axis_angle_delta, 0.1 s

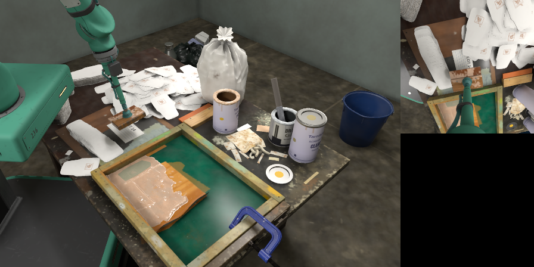R 294 264 78, 17 -7 -98, 71 70 7, 0. Camera 597 -595 742, -6 76 -64, 100 7 -1

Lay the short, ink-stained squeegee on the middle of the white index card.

position: -1.1 1.4 -3.6; rotation: -0.31 0.93 -0.20 2.6
